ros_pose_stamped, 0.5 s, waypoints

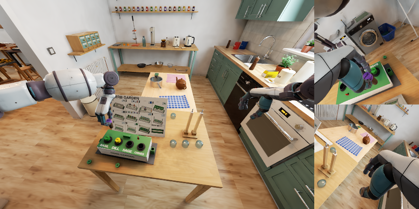R 596 -403 344, 0 0 -100, 98 18 0, 45, tips 21 25 153, 34 90 155, 9 91 155. L 552 363 219, 1 1 -100, 100 0 1, 21, tips 21 -36 153, 34 -76 155, 9 -77 154. Base. Camera 161 10 714, 75 9 -65, 12 -99 0
right_pose: {position: {x: 0.5963, y: -0.4033, z: 0.3441}, orientation: {x: -0.639, y: -0.770, z: 0.000, w: 0.001}}
right_gripper: {position: 0.0454}
right_thumb: {thumb_x: 0.0214, thumb_y: 0.0248, thumb_z: 0.1534}
right_index: {index_x: 0.0336, index_y: 0.0903, index_z: 0.1549}
right_middle: {middle_x: 0.0093, middle_y: 0.0907, middle_z: 0.1549}
left_pose: {position: {x: 0.5519, y: 0.3635, z: 0.2191}, orientation: {x: 0.707, y: 0.708, z: 0.007, w: 0.001}}
left_gripper: {position: 0.0207}
left_thumb: {thumb_x: 0.0207, thumb_y: -0.0356, thumb_z: 0.1530}
left_index: {index_x: 0.0339, index_y: -0.0759, index_z: 0.1549}
left_middle: {middle_x: 0.0093, middle_y: -0.0774, middle_z: 0.1544}
base: {forward: 0.0000, left: 0.0000, turn_left: 0.000}

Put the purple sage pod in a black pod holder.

right_pose: {position: {x: 0.5961, y: -0.4037, z: 0.3430}, orientation: {x: -0.638, y: -0.770, z: 0.000, w: 0.000}}
right_thumb: {thumb_x: 0.0213, thumb_y: 0.0249, thumb_z: 0.1534}
right_index: {index_x: 0.0340, index_y: 0.0909, index_z: 0.1549}
right_middle: {middle_x: 0.0093, middle_y: 0.0906, middle_z: 0.1549}
left_pose: {position: {x: 0.4893, y: 0.2566, z: 0.2256}, orientation: {x: 0.726, y: 0.688, z: 0.001, w: 0.003}}
left_gripper: {position: 0.0058}
left_thumb: {thumb_x: 0.0220, thumb_y: -0.0428, thumb_z: 0.1513}
left_index: {index_x: 0.0329, index_y: -0.0703, index_z: 0.1532}
left_middle: {middle_x: 0.0093, middle_y: -0.0764, middle_z: 0.1536}
